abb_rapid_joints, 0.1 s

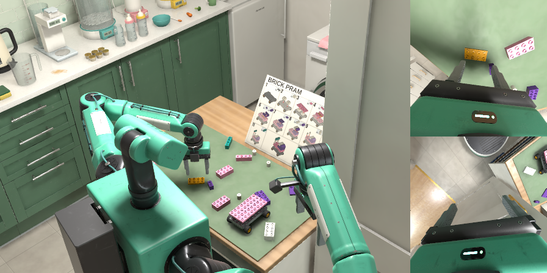R joints 133 65 -92 125 -52 108 -96, 363 -291 352, 0 0 -100, 30 96 0, 110. L joints 110 79 -116 129 89 -82 -76, 419 372 70, 0 -1 -100, 81 -58 1, 63. Torso joints 645. Base. Camera -309 -966 1314, 41 70 -58, 83 -55 -8
T_ROB_R: MoveAbsJ [133.4,65.0,-92.2,125.4,-52.3,108.3,-96.4], vmax, fine, tool0;
T_ROB_R: g_MoveTo 110.0;
T_ROB_L: MoveAbsJ [109.6,78.9,-115.9,128.9,89.3,-82.0,-76.3], vmax, fine, tool0;
T_ROB_L: g_MoveTo 62.6;
Set_torso [644.6];
Set_base [0.0,0.0,0.0];

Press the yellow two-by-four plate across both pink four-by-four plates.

T_ROB_R: MoveAbsJ [133.4,64.9,-92.2,125.4,-52.4,108.3,-96.4], vmax, fine, tool0;
T_ROB_L: MoveAbsJ [108.1,80.4,-116.6,128.5,87.2,-81.2,-75.8], vmax, fine, tool0;
Set_base [0.0,-0.1,0.0];
